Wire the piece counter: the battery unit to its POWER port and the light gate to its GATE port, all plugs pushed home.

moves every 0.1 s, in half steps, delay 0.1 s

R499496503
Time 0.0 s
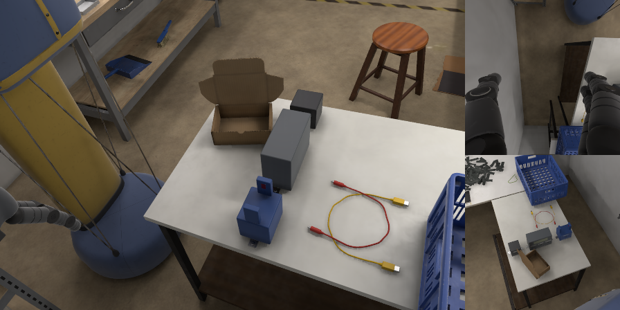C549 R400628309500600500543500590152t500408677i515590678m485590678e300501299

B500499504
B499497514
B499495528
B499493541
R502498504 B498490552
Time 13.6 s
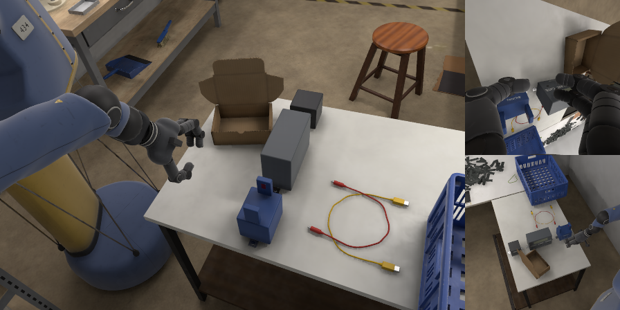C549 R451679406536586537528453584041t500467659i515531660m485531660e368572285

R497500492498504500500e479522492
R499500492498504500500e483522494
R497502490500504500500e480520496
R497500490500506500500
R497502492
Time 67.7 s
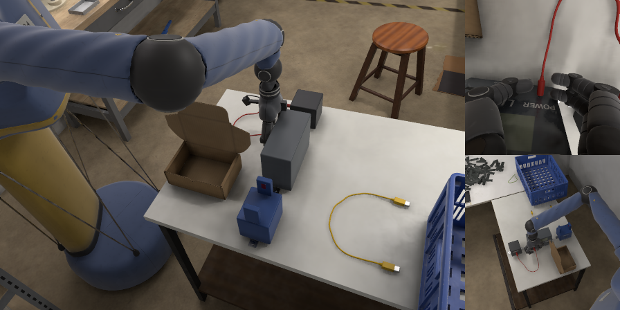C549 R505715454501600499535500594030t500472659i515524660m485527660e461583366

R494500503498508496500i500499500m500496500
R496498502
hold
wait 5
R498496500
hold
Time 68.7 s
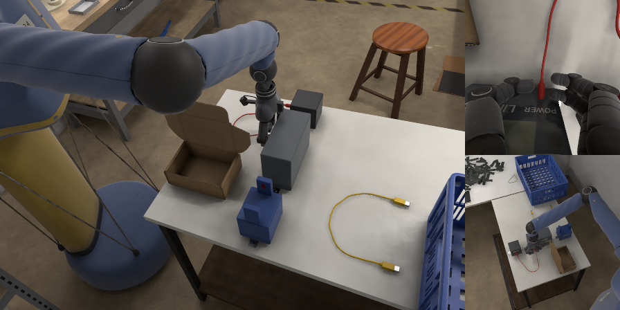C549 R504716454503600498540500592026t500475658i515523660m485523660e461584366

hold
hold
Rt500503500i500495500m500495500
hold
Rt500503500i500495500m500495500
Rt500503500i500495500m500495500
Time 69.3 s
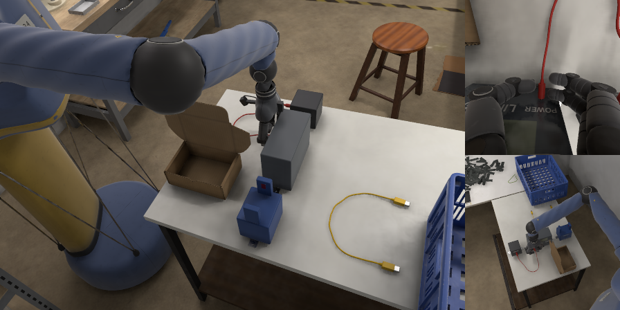C549 R504716454503600498540500592019t500478658i515519660m485519660e461584366

Rt500503500i500495500m500495500
Rt500504500i500495500m500495500
Rt500504500i500495500m500495500
Rt500504500i500495500m500500499
Rt500499500i500495500m500501500
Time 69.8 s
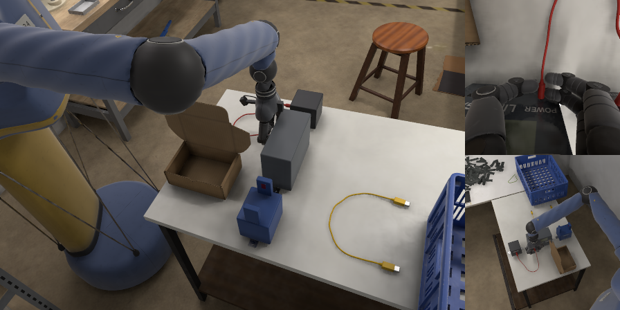C549 R504716454503600498540500592009t500482659i515512660m485514661e461584366

Rt500500499i500499500m500499500
Rt500504498i500498498m500495498
Rt500508497i500496497m500492497
Rt500507497
Rt500506497i500495498m500493497
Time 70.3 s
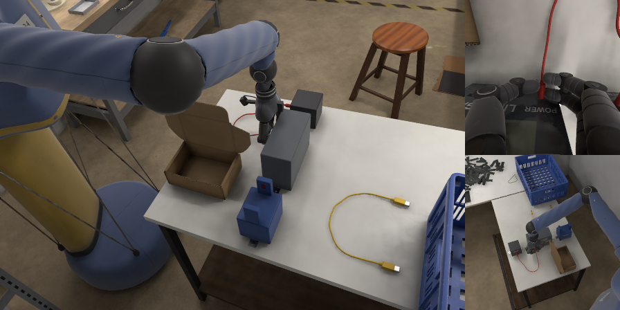C549 R504716454503600498540500592005t500484658i515510660m485514660e461584366

Rt500507496i500494497m500492496
Rt500508496m500491496
Ri500494497
hold
Rt500509495i500493496m500490495
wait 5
R500496500t500510494i500491495m500489494
R502494498t500511494
R504494496m500488494
R509494495
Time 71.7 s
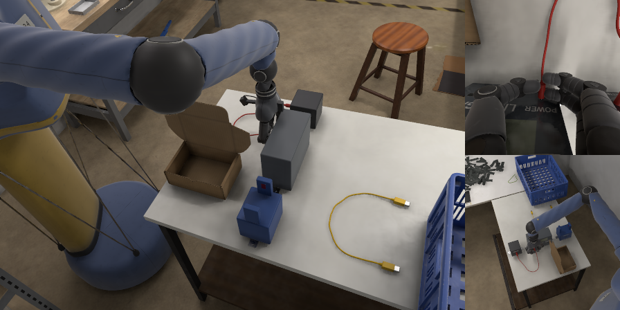C549 R504715454503600498539500592004t500485658i515509660m485513660e461584366

R511496495
R513496495m500488494
R509496495
R506494497
hold
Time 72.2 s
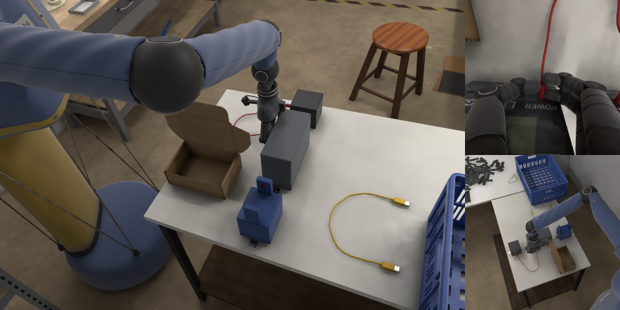C549 R505715453503600498539500592004t500485658i515509660m485513661e461584366

R506496497
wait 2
R502496498
R500496500
R498496500
R498496500
R498496500
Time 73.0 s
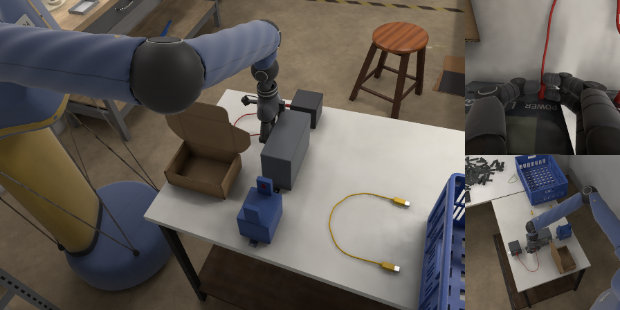C549 R505715453503600498540500592003t500485658i515509659m485513661e461584366

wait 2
Rt500509495i500493496m500490495
Rt500502498i500501498m500498497
Rt500493500i500511500m500506499
Rt500490501i500514501m500509499
R500496502t500490501i500513501m500509499
Rt500495501i500507501m500506500
Rt500499500i500502500m500504500
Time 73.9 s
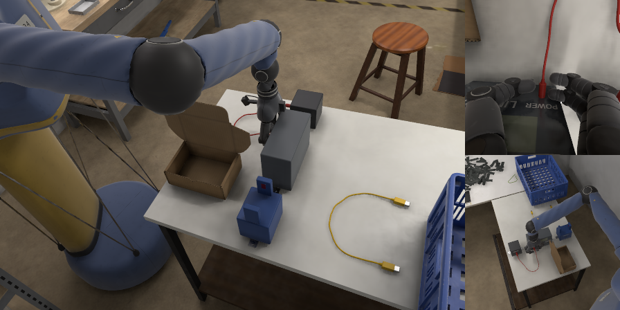C549 R505715453503600498540500592024t500475658i515522660m485522659e461583366

hold
Rm500502501
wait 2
R489464505t500495500i500505500m500506500e498480498
R479428508500500498500m500507500e492458485
R478398499503500492500m500504500e481444470
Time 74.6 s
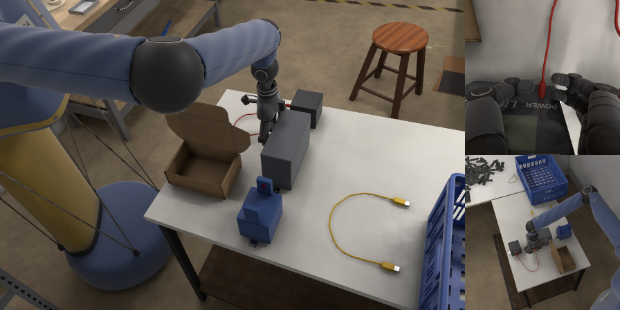C549 R505713453503600498540500592028t500475658i515524660m485526660e460582365

R483386486504500486500m500500499
R503388460504500482500m500498500
R516400433502498480500
R520420412500498482500e440466411
R515436401500498486500e434472410
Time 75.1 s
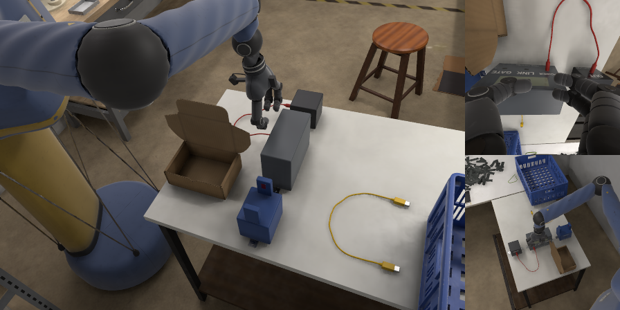C549 R504685445518598502538492592036t500470658i515528660m485529660e450567349

R498450391497498492500e430480411
R475466386494498497500
R452484394494498499500
R429498401494498501500
R408508423492498501500e431510434
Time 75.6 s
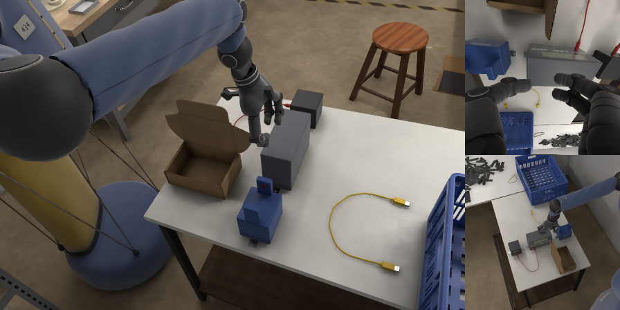C549 R501674416525597500535491593036t500470658i515528660m485528660e431563324

R393518447492498499500e440516445
R384530473491500495500e456520461
R382540492489500493500e478524477
R386550511489498491500e502526496
R393560522489498489500e530526520
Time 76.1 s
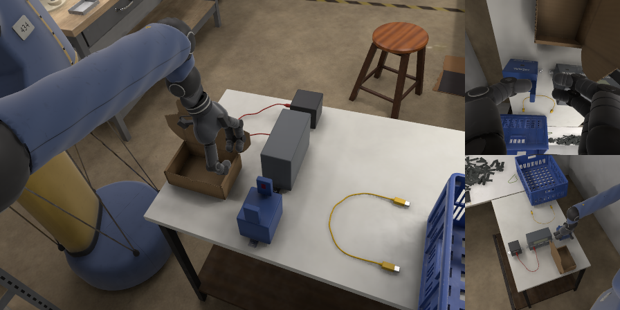C549 R473681402529596494534496594036t500470658i515528660m485528660e417567310

R402570531491500491500e557534545
R411574536493500493500e572542559
R432566532496500496500e562544554
R449552526
R470528515
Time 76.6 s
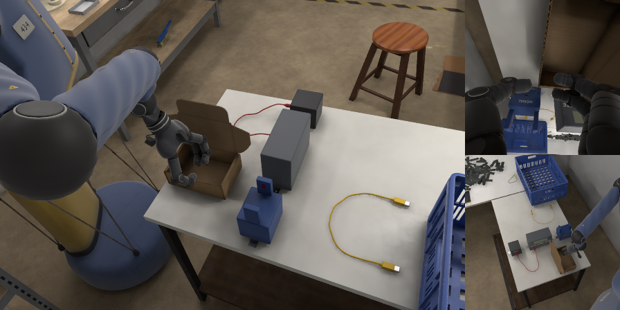C549 R449699408537592487533500594036t500470658i515528660m485528660e432576323

hold
hold
R498496502
R498500502t500504500i500496500m500496500
R498514504498502500500t500502499i500498499m500498499
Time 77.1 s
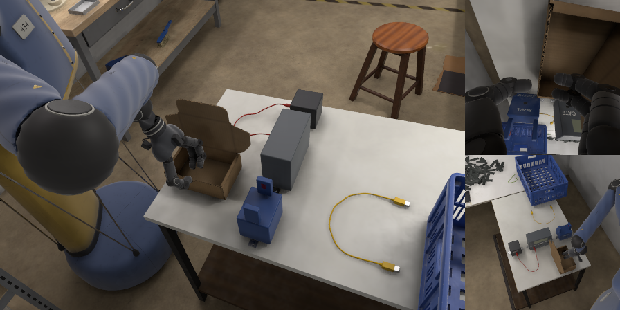C549 R446703410537592487533500594036t500470658i515528660m485528660e436579326

R496528504498506500500t500505498i500495498m500496498
R494536503500508500500t500499500i500499500m500499500
R494538501500506500500t500503499i500496499m500496499
R494536501500504500500t500501501i500499501m500499501
R496530502t500502500i500498500m500498500e496520496
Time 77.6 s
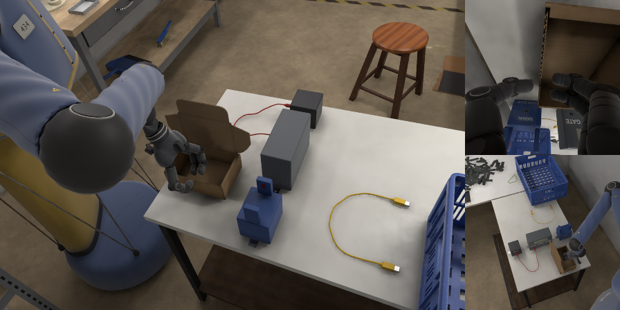C549 R445711410536592485538500593028t500473657i515524659m485524659e439585330

R496522502t500506498i500495498m500495498e493514493
R498510504t500501500i500499500m500499500e491512487
R498504504t500499501i500501501m500501501
Rt500497502i500503502
hold
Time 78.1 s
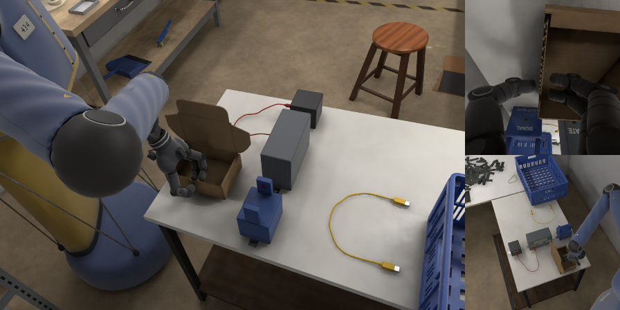C549 R445717410536592485538500592022t500477657i515521659m485522659e440588331

R498496502
Rt500505500i500496500m500496500
Rt500506500i500495500m500495500
Ri500495500
Rt500503500i500495500m500495500
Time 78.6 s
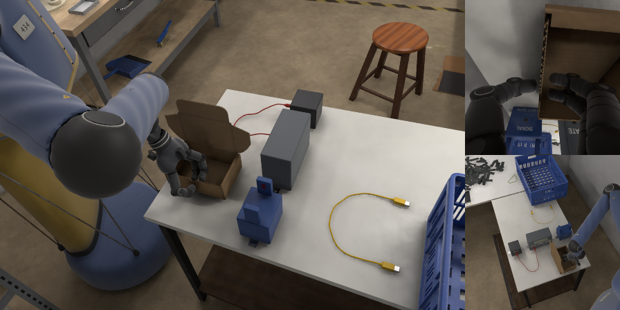C549 R445717410536592485538500592017t500480658i515520660m485519660e440588331

Rt500503500i500495500m500495500
Ri500495500m500495500
Rt500503500i500495500m500495500
Rt500504500i500495500m500495500
Rt500504500i500495500m500495500
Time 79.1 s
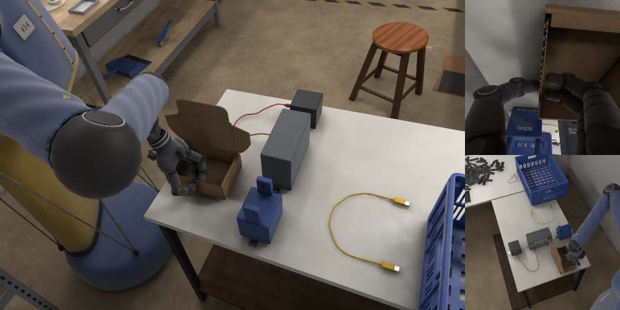C549 R445717410536592485538500592006t500484659i515513660m485513660e440588331

Rt500504500i500495500m500495500
Rt500499500i500499500m500499500
Rt500502498i500498498m500499499
Rt500505496i500496497m500497497
Rt500508495i500494496m500495496
R498496504m500495497
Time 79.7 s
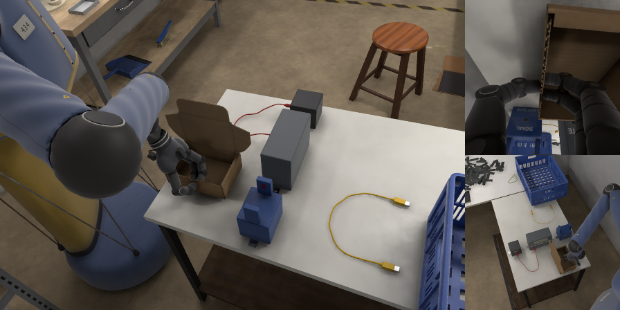C549 R445717410536592485538500592000t500487658i515509659m485509659e440588331

R504496519t500507497m500495498
R510498533
R517498548498498500500i500494498
R522496557i500494497m500494497e544496557
R523496563500498500500e550470574
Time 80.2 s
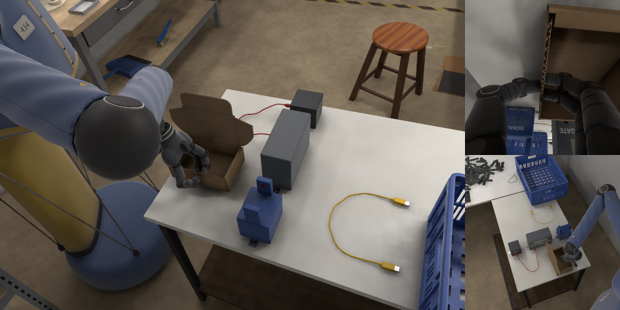C549 R448717418536592485537500593000t500488658i515509660m485508659e446588339

R525498565e549464580
R527498565500496500500e539482567
R527494563
R527498563500498500500
R527498563500498500500
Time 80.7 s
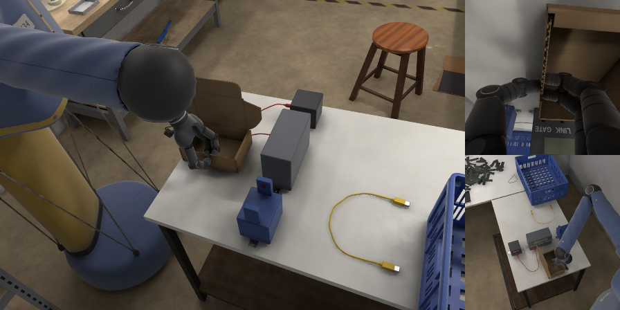C549 R455717435536592486536501593000t500488658i515508659m485508659e458583360

R529498564500496500500
R529498564e519500548
R531498562500496498500e517498546
R532496558e516482552
R528496552e516466556
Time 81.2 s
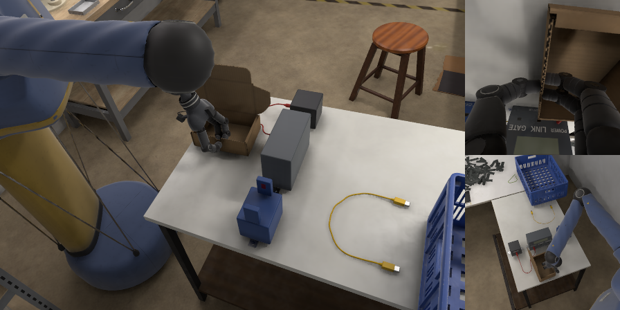C549 R464717452537592487533501594000t500488658i515508659m485508659e465583376

R523500541500498500500e510474539
R522496533
R516500522500498500500
R509496513
hold
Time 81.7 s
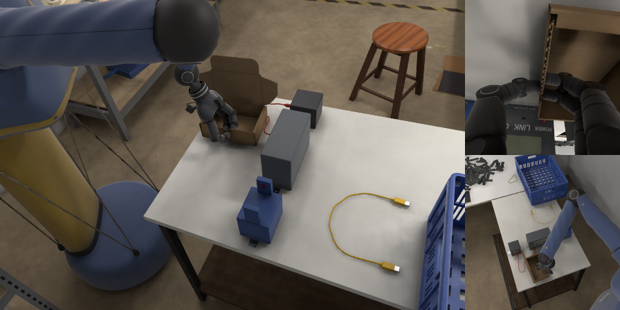C549 R470717461537592487532501595000t500488658i515508659m485508659e468577388

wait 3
Rt500505497i500496498m500496498
R500498502t500501499i500499499m500499499
Rt500499500i500501500m500501500
R498498502t500498500i500502500m500502500
Rt500497500i500503500m500503500
Rt500496500i500505500m500505500
Rt500487500i500514500m500514500
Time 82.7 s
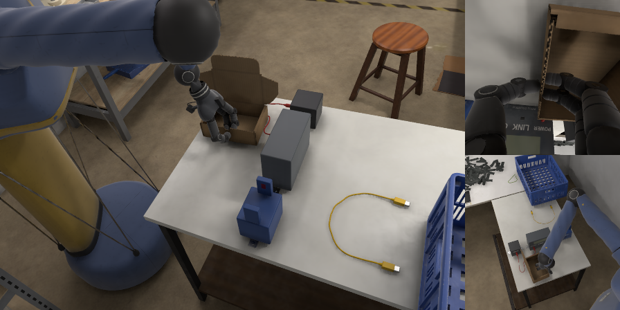C549 R470717461537592487532500595003t500485658i515511659m485510659e468577388

Rt500486502i500516501m500517501
hold
Rt500495501
Ri500503500
R498494502t500500499
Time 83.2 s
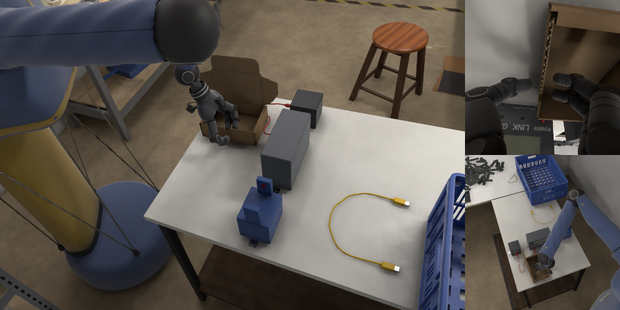C549 R470717461537592487532500595034t500470660i515527660m485527660e468578388

R498486502t500500499
R498474502
R498464502
R498456502
R498452502
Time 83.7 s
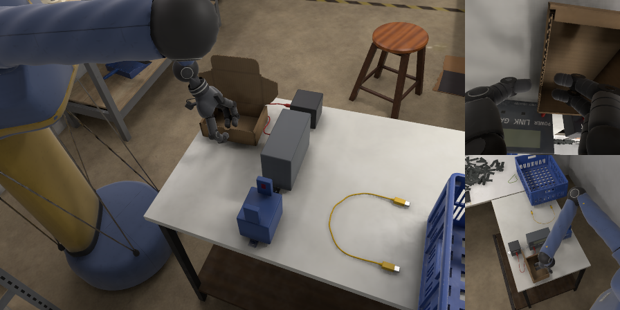C549 R470713461537592488531500595036t500470658i515529660m485528660e467574387

R509438491500500500500e486454466
R528418471502500500500e470436428
R544410451506500501500e452440390
R549416437510498501500e437458362
R554428430512498499500e428476357
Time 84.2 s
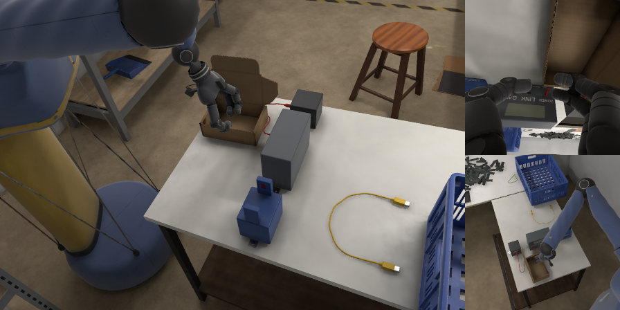C549 R476694455537592490531498595036t500470658i515529660m485528660e461560373

R559440426512498497500e421488360
R564450419510498497500
R567458411508498497500
R570466403504500496500e422514394
R572474404500500496500e437512422
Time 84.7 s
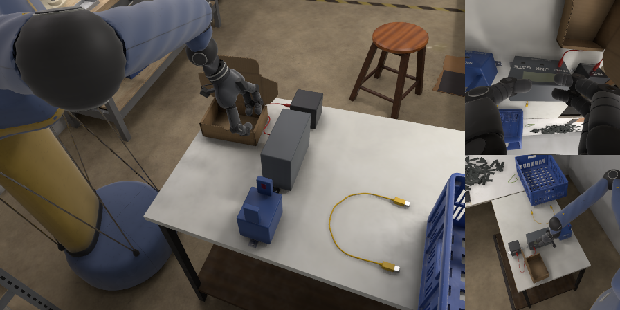C549 R493679434538592500529488595036t500470658i515529660m485528660e440557337

R574482404496502496500e449516438
R574492402495502495500e459516453
R574500402493502495500e468516464
R574506404493502495500e475518471
R576510402494504497500e482520478
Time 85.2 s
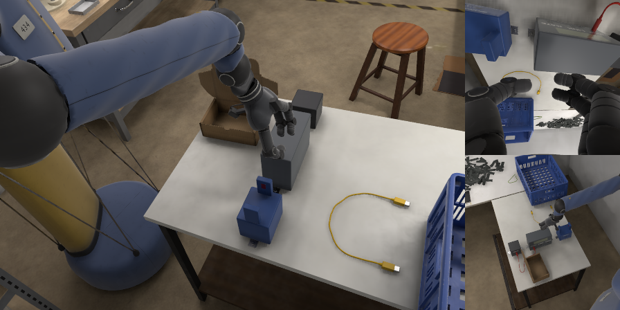C549 R514676407541591497530490595036t500470658i515529660m485528660e428559322

R576516402494504499500e491520487
R575520404496502504500e500520496
R577524406497502510500e517516512
R577528408498502516500e533516528
R577532408501502524500e551518546
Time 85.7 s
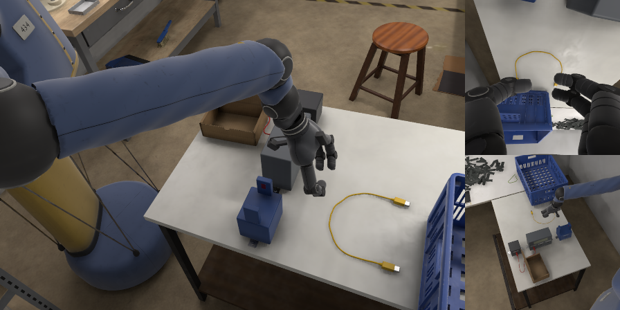C549 R536682380537593493532494595036t500470658i515529660m485528660e426563319

R573536412503502527500e565524562
R563538427503502525500e568530570
R551538437503502525500e575538583
R544538447504500521500
R537542456502500516500
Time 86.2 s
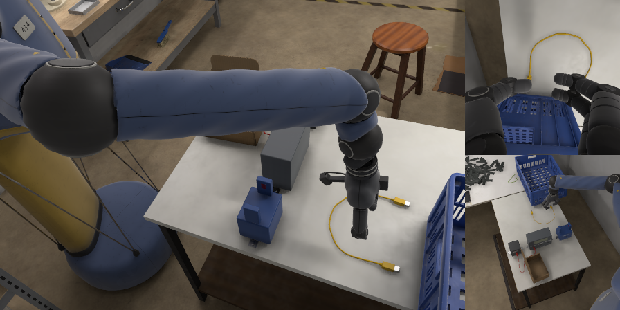C549 R554693357513599497534499594036t500470658i515529660m485528660e442569336

R531548461502502514500
R528548463503502512500e567570604
R526550467499500508500e557584601
R523550474e544602588
R510540483498500500500
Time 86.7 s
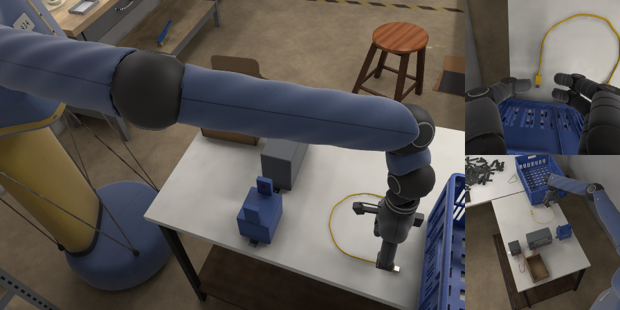C549 R564706346500600501534499594036t500470658i515529660m485528660e457584358

R501512494
hold
hold
R494512503t500503500i500497500m500497500
R496530502t500502499i500498499m500498499
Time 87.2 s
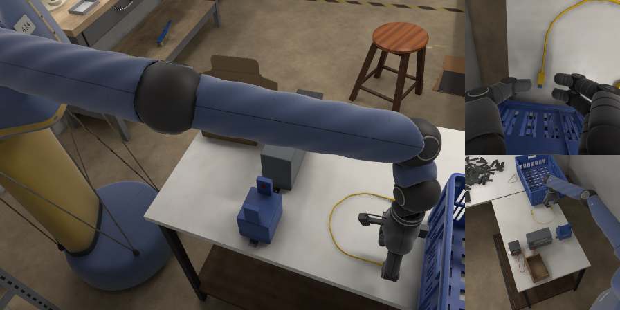C549 R566711344500600500534500594036t500470658i515529660m485528660e460592364

R496538502t500502500i500497500m500498500
R496532502t500502499i500498499m500498499
R492526501t500501500i500499500m500499500
R492520503t500502499i500498499m500498499
R492518503t500500501i500500501m500500501
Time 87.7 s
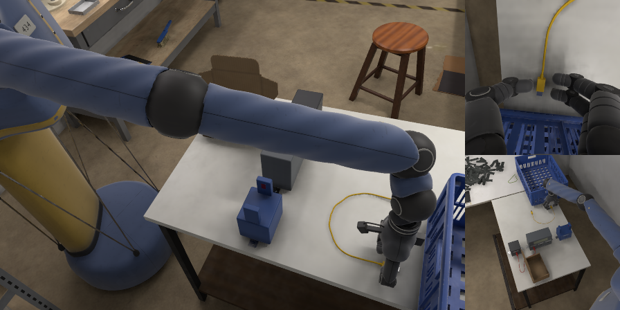C549 R566721344499600500534500594030t500473658i515525660m485525660e461600368

R494514503
R496506504
R494504501
Rm500501500
Ri500501500
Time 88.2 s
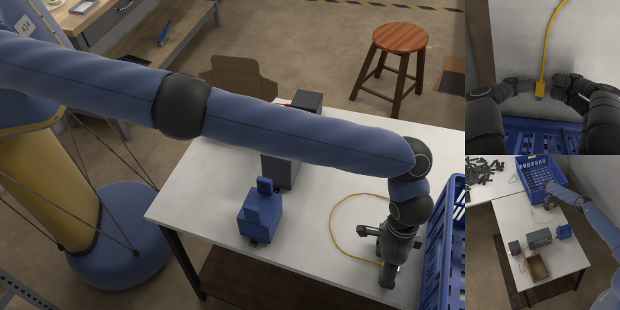C549 R566725344500600500534500594030t500473659i515525660m485525660e462604371

hold
hold
R490496503
R490492503
hold
hold
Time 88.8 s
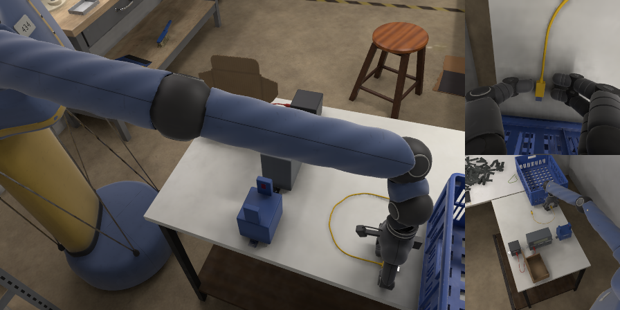C549 R566724344500600500534500594030t500473659i515526660m485526660e461604370

R492498503
R492502503
R492502503
hold
hold
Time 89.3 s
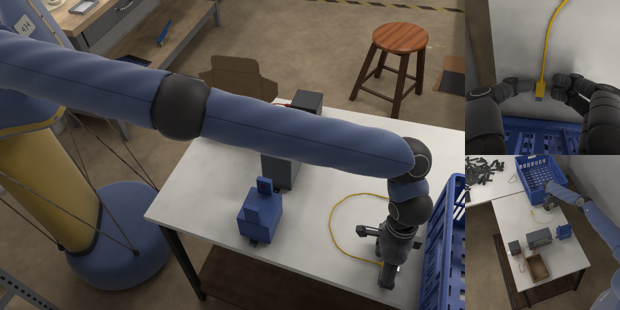C549 R566725344500600500534500594030t500473659i515526660m485525660e461604371

R488500501t500505500i500496501m500496501
R486498500
Ri500495500m500495500
Rt500503500i500495500m500495500
Ri500495500m500495500
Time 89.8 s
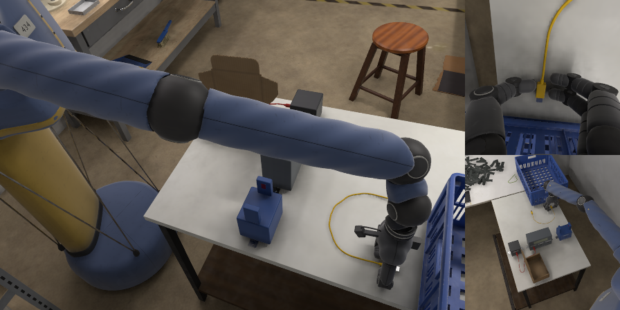C549 R565725344500600500534500594021t500478659i515521660m485521660e461603369

Rt500503500i500495500m500495500
Rt500503500i500495500m500495500
Rt500504500i500495500m500496500
Rt500499500i500496500m500500501
Ri500495500m500501500
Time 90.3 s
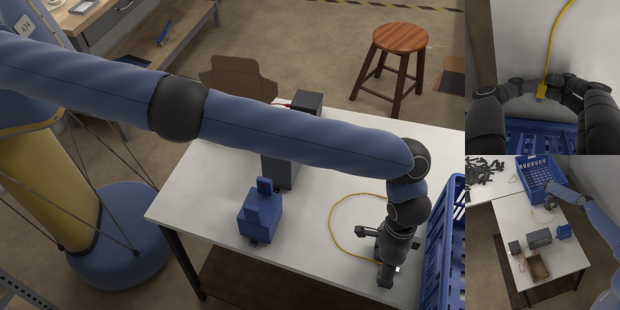C549 R565725344500600500534500594011t500481659i515514660m485515660e461603369

Ri500495500
Ri500495500
Ri500495500
Ri500495500
Rt500502500i500501500
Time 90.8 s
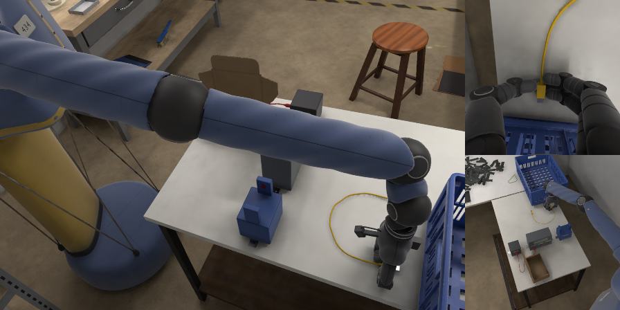C549 R565725344500600500534500594011t500479659i515508660m485516660e461603369

R492492501t500506498i500498498m500497499
R492486501t500510496i500495497m500493498
R492478503t500512494i500491495m500491496
R492474503m500491496
R492472501t500511495i500491495
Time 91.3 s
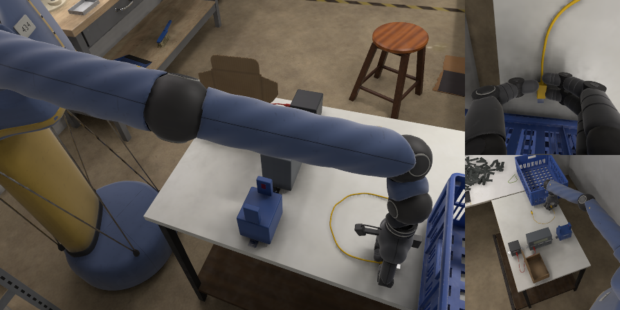C549 R565722344500600500534500594007t500483658i515509660m485515660e460601367

R492472501m500491496
R494480503t500508497i500493497m500493497
Rt500507497
hold
Ri500492496
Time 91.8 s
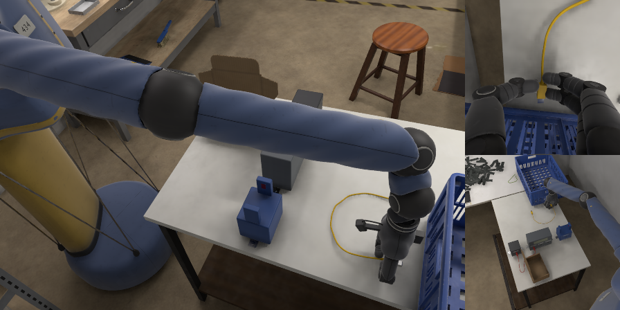C549 R565718344500600500534500594007t500483658i515509661m485516660e460597365

hold
hold
R492494503
R490494503
hold
hold
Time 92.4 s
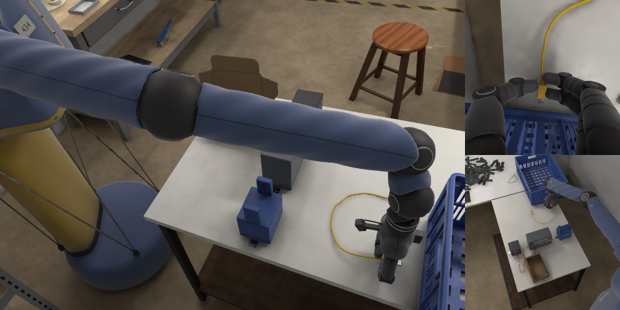C549 R565718344500600500534500594007t500483658i515509661m485516660e460596364

hold
R479480526500502500500
R462460550
R453444563498500496500t500508496
R449440573499500494500t500509495i500491495m500491496e458466425
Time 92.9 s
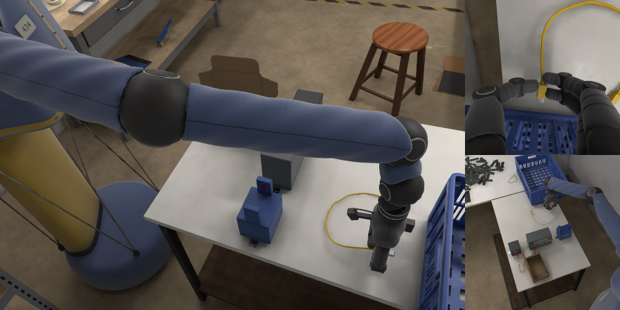C549 R559711352501600499535501594007t500483658i515509661m485516660e453586350

R449440575499500490500t500510495i500490495e452472426
R447442574497500488500t500511494i500490494m500490495e451466432
R443442574498500484500
R441444572498500482500
R435450571498500482500
